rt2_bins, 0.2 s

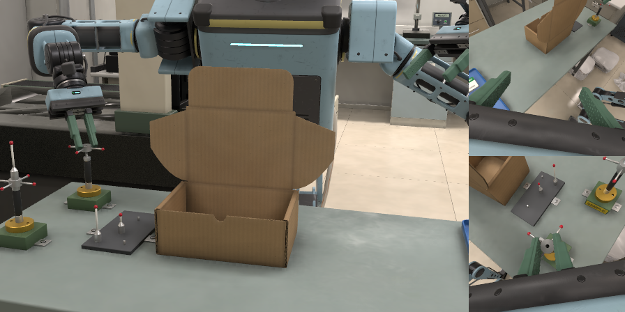R 461 -341 138, 49 40 -78, 63 -78 0, 20. L 356 346 288, 45 -64 -63, -86 -50 -10, 110. Base. Camera 1568 142 452, -95 -15 -28, -16 99 1

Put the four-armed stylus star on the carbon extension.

0 128 128 121 128 128 128 228 128 128 128 128 128 128 0 128 128 128
